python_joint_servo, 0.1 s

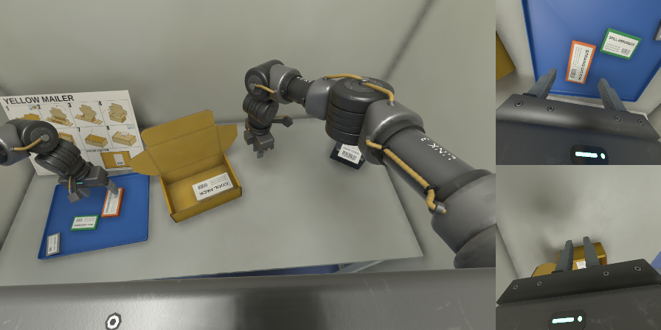R joints 71 -3 -93 43 -75 -12 23, 584 -53 155, 0 0 -100, -93 -37 0, 20. L joints 57 53 -86 75 -64 -13 111, 477 466 104, 0 0 -100, -5 100 0, 79. Torso joints 946. Base. Camera 118 -1 827, 52 -2 -85, -3 -100 0
right.servo_j([1.234, -0.054, -1.616, 0.749, -1.305, -0.212, 0.402])
right.gripper.move(0.020)
left.servo_j([1.000, 0.919, -1.493, 1.310, -1.111, -0.221, 1.946])
left.gripper.move(0.079)
torso.move(0.946)
base.move(0.000, 0.000, 0.000)

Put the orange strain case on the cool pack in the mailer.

right.servo_j([1.233, -0.048, -1.614, 0.760, -1.307, -0.215, 0.406])
left.servo_j([0.960, 0.884, -1.503, 1.230, -1.055, -0.218, 1.897])
